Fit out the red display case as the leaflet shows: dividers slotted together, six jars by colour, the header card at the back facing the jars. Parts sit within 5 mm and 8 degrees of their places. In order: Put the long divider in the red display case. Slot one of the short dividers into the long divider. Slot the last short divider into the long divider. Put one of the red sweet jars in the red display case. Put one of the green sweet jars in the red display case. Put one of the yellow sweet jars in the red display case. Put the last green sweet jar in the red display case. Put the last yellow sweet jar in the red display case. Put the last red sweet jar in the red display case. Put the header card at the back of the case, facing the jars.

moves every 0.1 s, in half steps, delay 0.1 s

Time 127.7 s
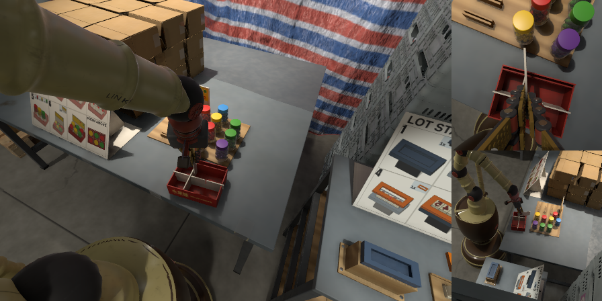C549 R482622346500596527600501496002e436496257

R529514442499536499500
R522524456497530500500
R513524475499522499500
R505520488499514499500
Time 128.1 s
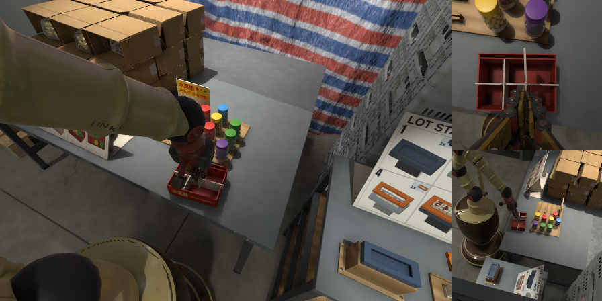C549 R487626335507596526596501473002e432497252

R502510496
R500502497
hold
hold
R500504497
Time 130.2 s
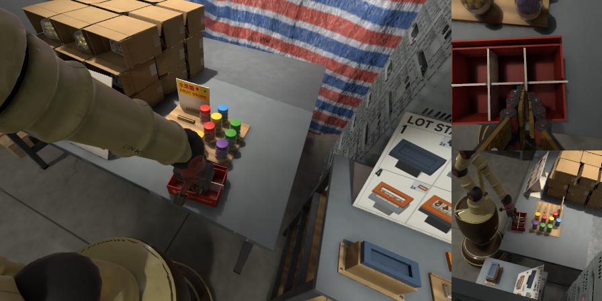C549 R488644335508596525595500469002e440500262

hold
hold
hold
hold
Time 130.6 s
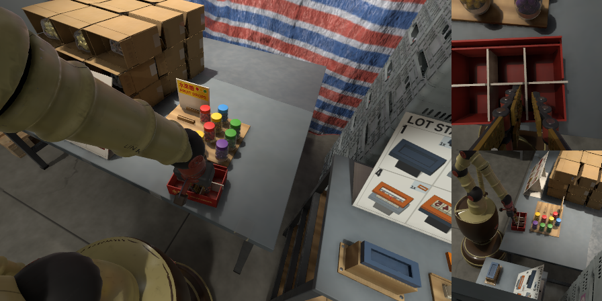C549 R488644335508596525595500469016e440500263

hold
R499498499
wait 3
R500482497
R501466499
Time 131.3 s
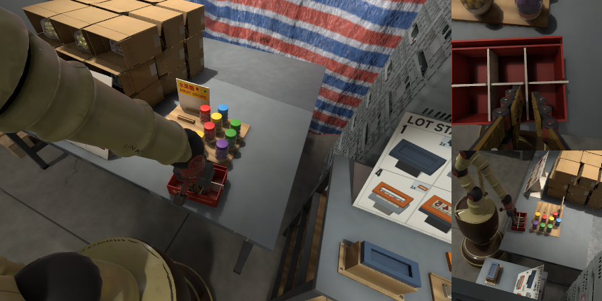C549 R488644335508596525595500469016e440500263

R501444504
R501436516501500501540
R503436545501500501540
R505446577500498500540
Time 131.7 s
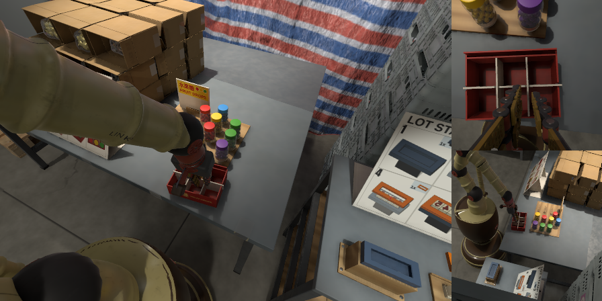C549 R488633337508596526595500469016e436498257

R505458598501498499540
R505466604503498500540
R503468605506498500540
R503470605506498500540
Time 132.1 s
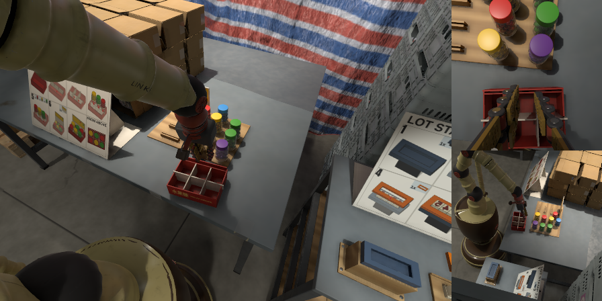C549 R489625357509596526595500470028e441496265

R503474605
R504476606504498499500
R504478606
R505480604504498499500
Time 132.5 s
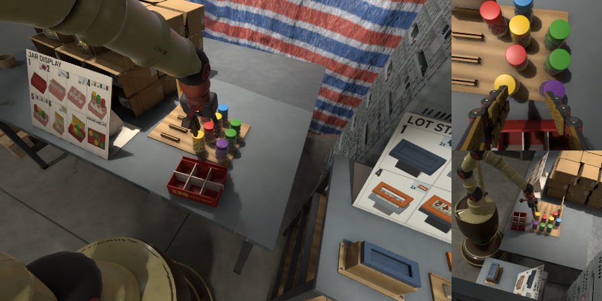C549 R490620379509596528596499471063e446498279

R504490591
R505502571
R503514543506498500500
R502518517
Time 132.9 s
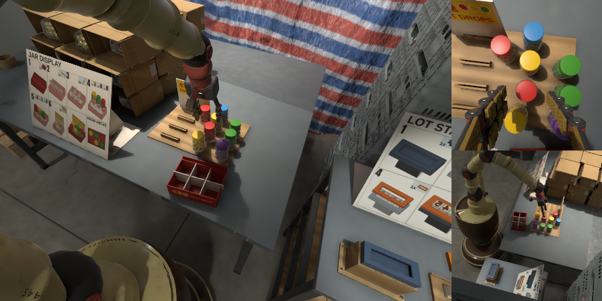C549 R490619397509595528596500472064e450501292

R500514500
hold
hold
hold
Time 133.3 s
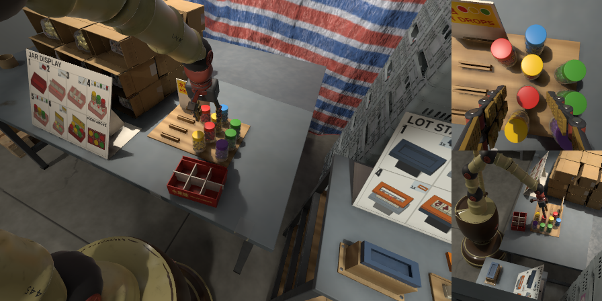C549 R490622398509595530596500473064e451502295

R503512497
R504526496
R504538496
R503540497
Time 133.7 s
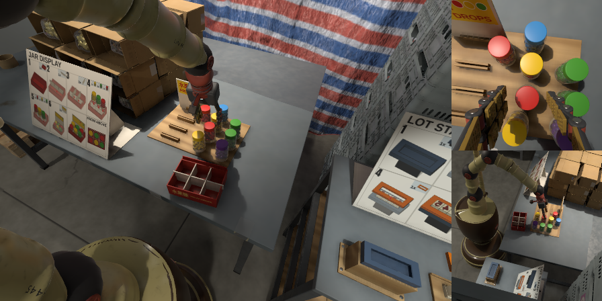C549 R491626398508595530596500473064e452503296

R500536497
R499528496
R499514496
hold
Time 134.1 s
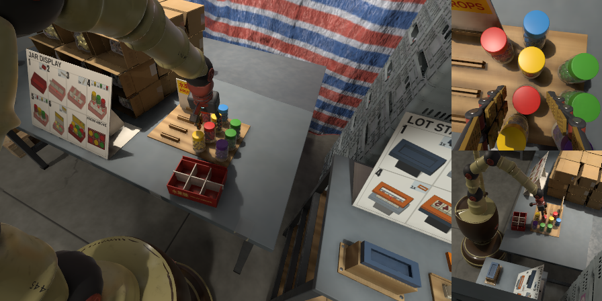C549 R491634398508595530596500473064e453505299

hold
R501496499500500500460
R501496499500500500460
R501496499500500500460
R500496497
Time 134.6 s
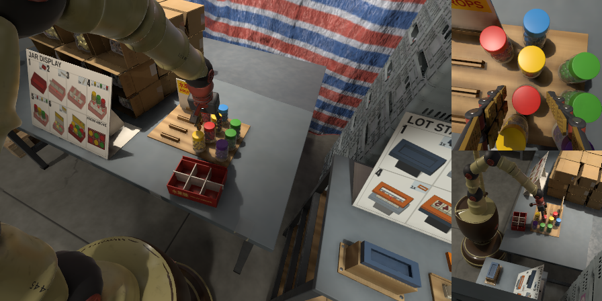C549 R491634398508595530596500473064e453506300

R500496497500500500460
R500496497500500500460
R500496497500500500460
R500498497500500500490
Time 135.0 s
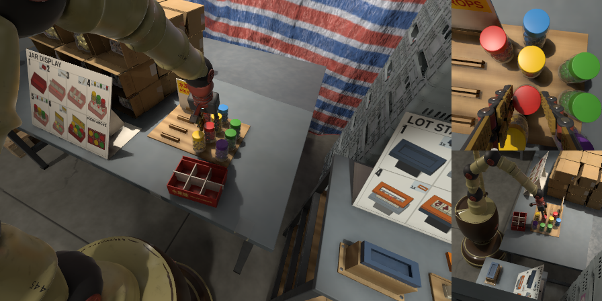C549 R491634398508595530596500473043e453506300

R500498497500500500490
R500498497500500500490
hold
hold
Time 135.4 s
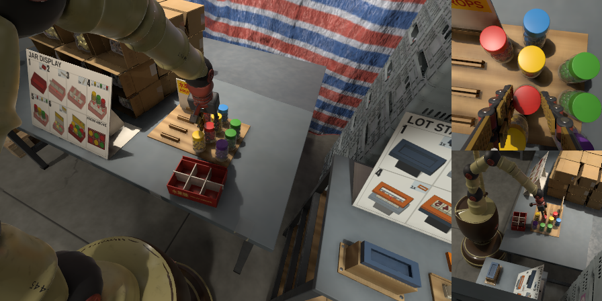C549 R491634398509595530596500473042e453506300

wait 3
R500482497
R501464499
R501440499501502499500
R500428494500504500500
R502410485500506500500
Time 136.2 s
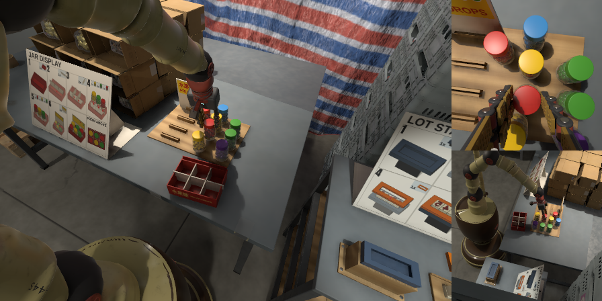C549 R491628398509595530596500472042e452504297

R504400472500508500500
R510412445500510500500
R513432419500510500500
R515462397500510500500
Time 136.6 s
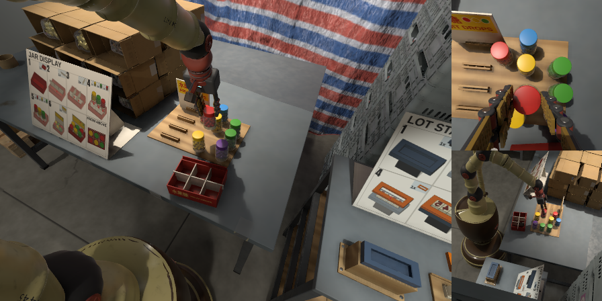C549 R492610393511595530594500467042e448498286

R517484388499510501500
R517502385499510501500
R519508386499510501500
R516512386497512500500
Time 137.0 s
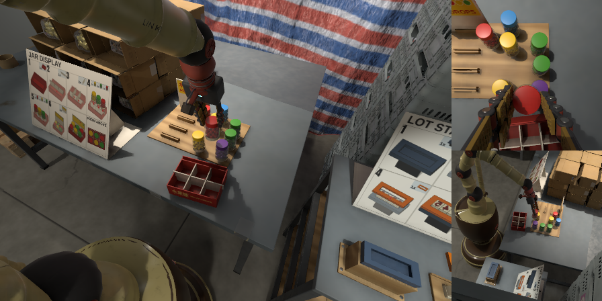C549 R495606371512595530592501461042e442495268

R516516389497510500500
R513530410499508499500
R511542434499506499500
R506542462497504500500
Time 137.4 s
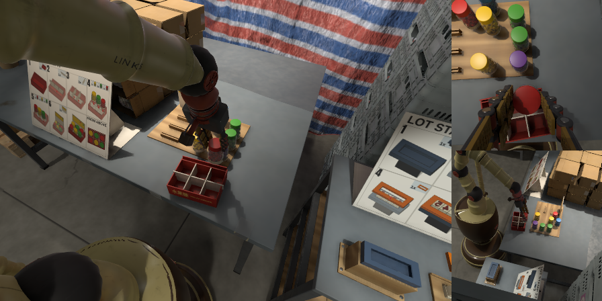C549 R498610350514595529589501455042e435495256

R502532482
R502516493
R499504496
hold
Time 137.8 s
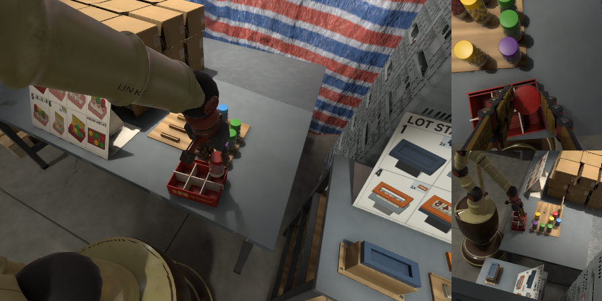C549 R498618346514595528588500453042e436495257

hold
R500506497
R500516497
R499522496
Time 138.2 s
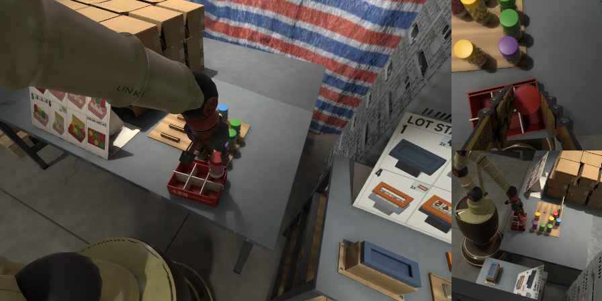C549 R498618345515595528588500453042e436495257

R499520499
R499520499501498499500
R500522497
R500528497
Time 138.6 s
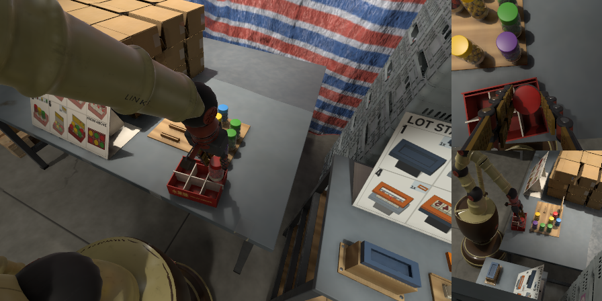C549 R498623345515595528589500454042e437496259

R500534497
R500536497
R500534497
R500526497
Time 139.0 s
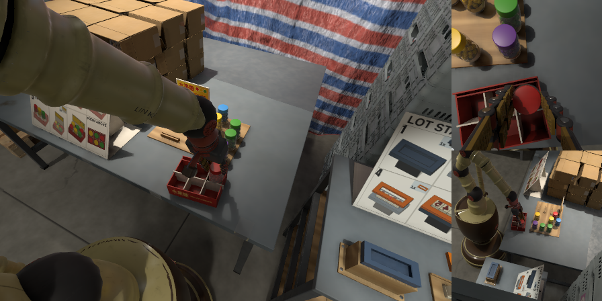C549 R498630345515595528589500454042e440497263

R500518497
R500506497
hold
hold
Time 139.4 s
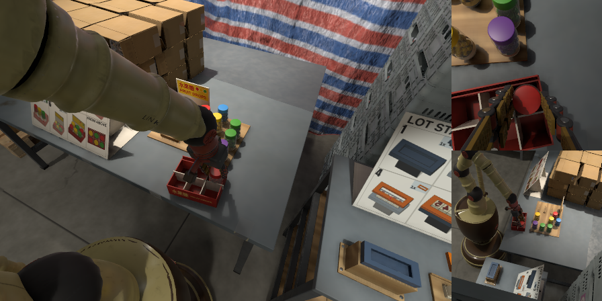C549 R498635345515595528589500454042e442498266

R500498497500500500510
R500498497500500500509
hold
hold
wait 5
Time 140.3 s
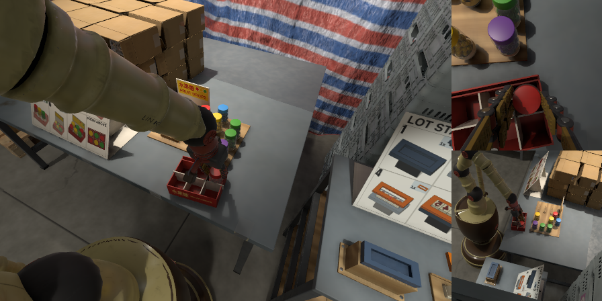C549 R498635345515595528589500454045e442498266

hold
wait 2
R499482499
R500464500
R504442507
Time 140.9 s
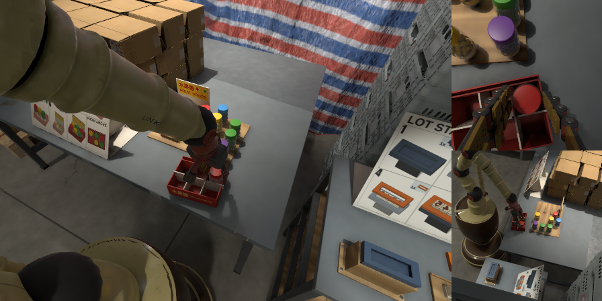C549 R498634345515595528589500454052e442498265

R507432520500500500513
R517438552
R527454584500498500500
R533472605499496501500
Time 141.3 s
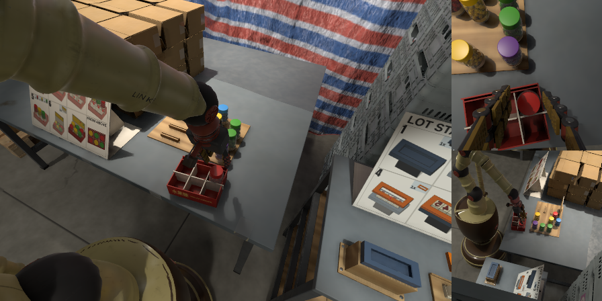C549 R499622350515595528589500454052e440496263

R534480609500496500500
R533484608
R530488602503496500500
R526500592
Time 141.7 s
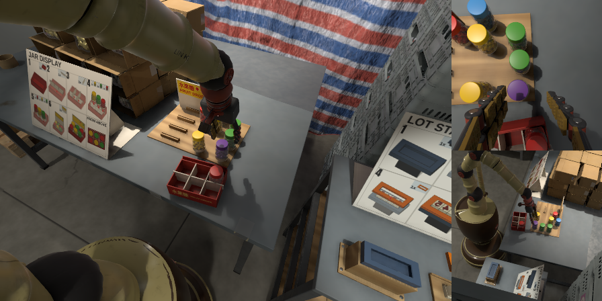C549 R506618372514595527590499456065e449498278

R522512575
R515520546
R508520517504498499500
R503514500
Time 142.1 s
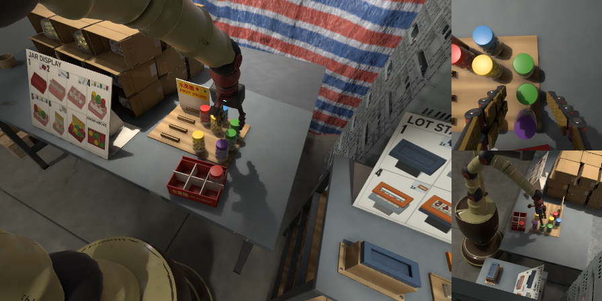C549 R511620389513595527590500457065e456502292

hold
hold
hold
R500510497
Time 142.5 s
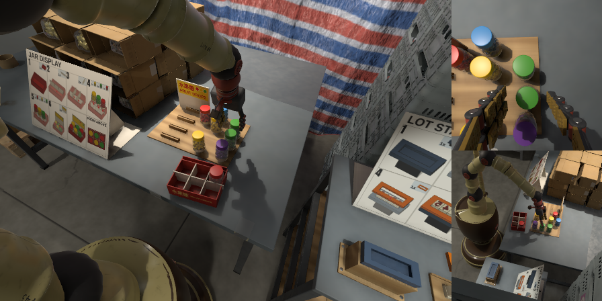C549 R511622389513595529591500458065e457502292

R500526497
R499538496
R500540497
R499534496
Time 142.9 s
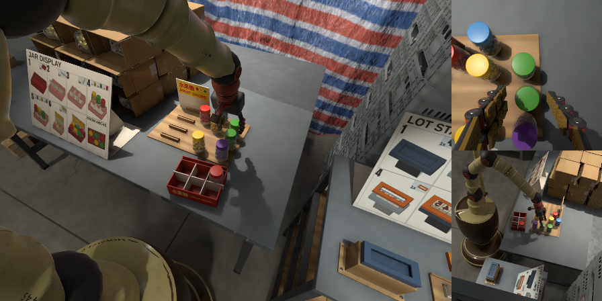C549 R511627389513595529591500458064e458504294

R500526497
R500514497
hold
hold
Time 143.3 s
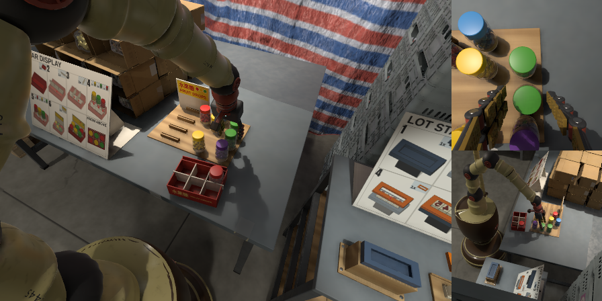C549 R511634389513595529591500458065e459506297

R500496497500500500460
R500496497500500500460
R500496497500500500460
hold
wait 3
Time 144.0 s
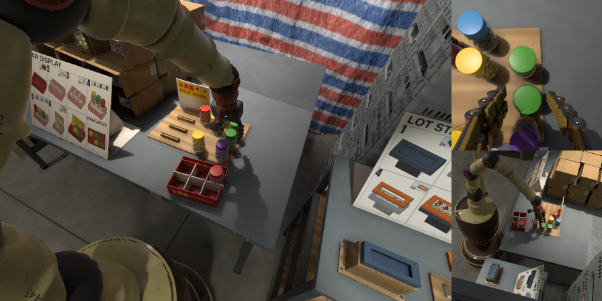C549 R511634389513595529591500458065e459506297

R501498499500500500460
R501498499500500500460
R500496497500500500460
R500496497500500500490
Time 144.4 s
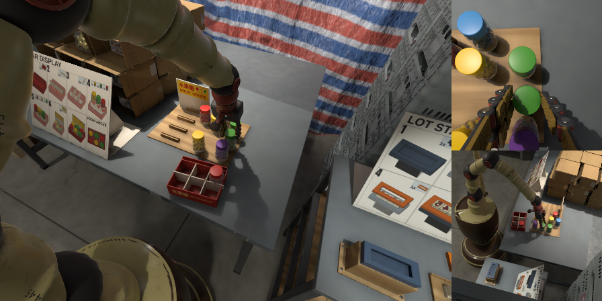C549 R511634389513595529591500458043e459506297

R500496497500500500490
R500496497500500500490
hold
hold
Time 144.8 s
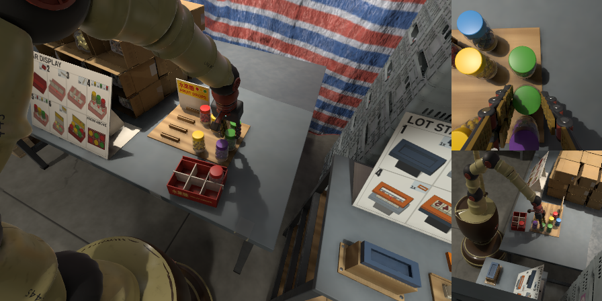C549 R511634389513595528591500458042e459506297

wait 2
R501480499
R501462499
R500436497501506501500
R497422494500514500500
